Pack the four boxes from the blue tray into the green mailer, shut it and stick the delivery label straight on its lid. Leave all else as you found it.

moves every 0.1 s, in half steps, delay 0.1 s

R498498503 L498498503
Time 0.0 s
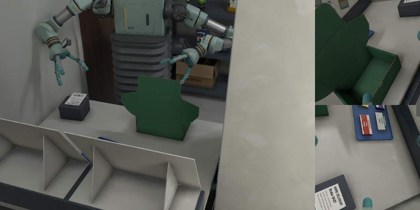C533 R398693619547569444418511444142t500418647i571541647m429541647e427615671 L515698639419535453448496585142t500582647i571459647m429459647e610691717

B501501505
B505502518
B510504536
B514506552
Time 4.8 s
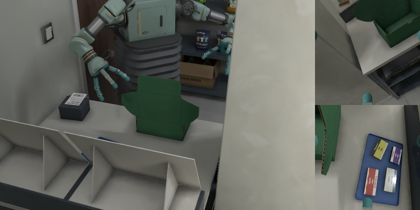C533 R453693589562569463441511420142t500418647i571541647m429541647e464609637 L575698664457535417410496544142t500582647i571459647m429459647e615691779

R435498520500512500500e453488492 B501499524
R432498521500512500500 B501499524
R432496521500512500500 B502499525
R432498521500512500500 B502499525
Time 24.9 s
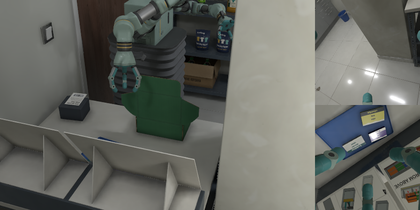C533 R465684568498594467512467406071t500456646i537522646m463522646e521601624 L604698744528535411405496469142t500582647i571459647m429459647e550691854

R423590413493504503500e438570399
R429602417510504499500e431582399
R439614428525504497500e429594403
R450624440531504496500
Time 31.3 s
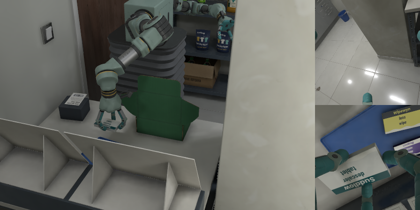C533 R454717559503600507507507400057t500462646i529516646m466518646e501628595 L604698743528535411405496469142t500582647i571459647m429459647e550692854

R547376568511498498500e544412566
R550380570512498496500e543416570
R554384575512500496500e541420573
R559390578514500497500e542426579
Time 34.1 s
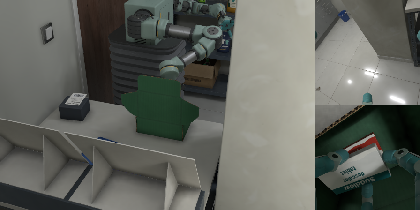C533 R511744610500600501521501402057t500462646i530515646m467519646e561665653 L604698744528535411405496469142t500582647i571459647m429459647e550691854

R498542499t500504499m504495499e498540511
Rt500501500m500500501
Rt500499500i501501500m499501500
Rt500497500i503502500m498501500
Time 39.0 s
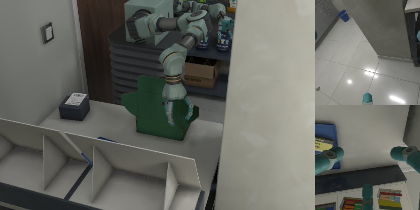C533 R515707549507598483562482424074t500454646i539522646m461523647e542634622 L604698744528535411405496469142t500582647i571459647m429459647e550691854

R388586498513488506500
R389586503513488506500e445538437
R389586508512488507500
R390588509512488507500
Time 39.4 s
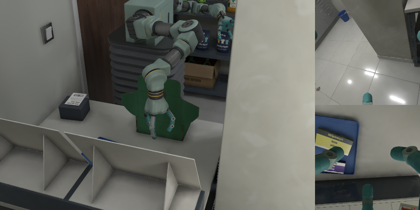C533 R498721548505599491568490427074t500454646i539522646m461523647e533640610 L604698743528535411405496469142t500582647i571459647m429459647e550691854

R390588509512488507500
R395584509510488506500
R410570507508490505500
R432552507507492504500
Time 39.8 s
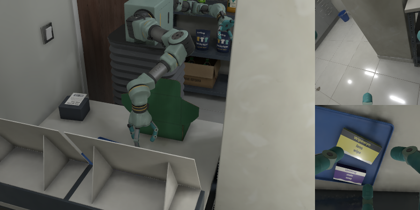C533 R480736550501600497573497432074t500454646i539522646m461523647e523648601 L604698743528535411405496469142t500582647i571459647m429459647e550691854

R457530504
hold
hold
hold
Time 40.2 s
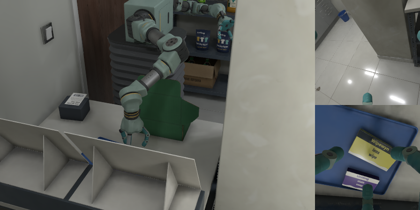C533 R473741550500600500575500434074t500454646i539522646m461523647e517654597 L604698743528535411405496469142t500582647i571459647m429459647e550691854

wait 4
R500496504
hold
hold
hold
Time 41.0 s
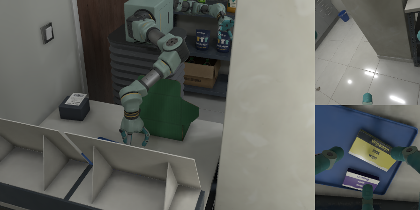C533 R474741550500600500575500434074t500454646i539522646m461523647e517654597 L604698743528535411405496469142t500582647i571459647m429459647e550691854

hold
R499528502
R499556502
R499576502e490554494
R497574501500498500500
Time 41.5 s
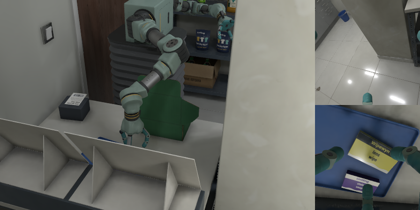C533 R474745551500600500575500433074t500454646i539522646m461523647e517656597 L604698743528535411405496469142t500582647i571459647m429459647e550691854

R499560502
R497544501
R499526502
hold
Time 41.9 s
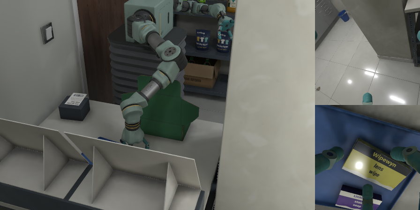C533 R474756550500600500575500434074t500454646i539522646m461523647e516664596 L604698743528535411405496469142t500582647i571459647m429459647e550691854

hold
Rt500504500i496498500m504498500
Rt500512500i490494500m510494500
Ri490494500m510494500
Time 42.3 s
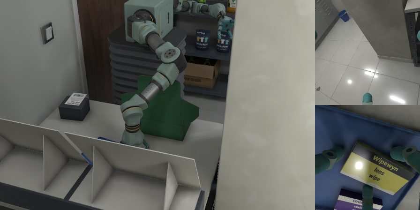C533 R474757550500600500575500434073t500455646i538522646m462523647e515665596 L604698743528535411405496469142t500582647i571459647m429459647e550691854

Rt500502500i497498500m504498499
Rt500502499i494497498m507496498
Rt500506498i489494496m511494496
R499496502
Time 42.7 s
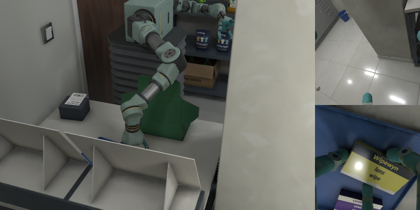C533 R474757550500600500575500434062t500461647i534519647m466519647e515665596 L604698743528535411405496469142t500582647i571459647m429459647e550691854

R499488502i490496497
R499476502
R499458502
R499442502
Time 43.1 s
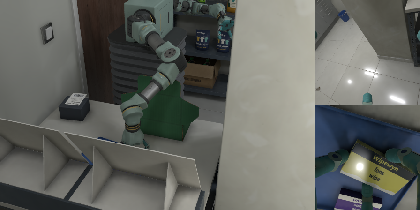C533 R474756550500600500575500434060t500462646i533518646m467518646e516664596 L604698743528535411405496469142t500582647i571459647m429459647e550691854

R496436502m510496498
R499440502
R497458501
hold
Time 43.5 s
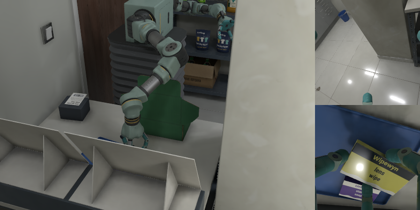C533 R474747551500600500575500434060t500462646i533518646m467519646e517658596 L604698743528535411405496469142t500582647i571459647m429459647e550691854

R499490502
hold
hold
R502464508499498497500
R506430513496494495500
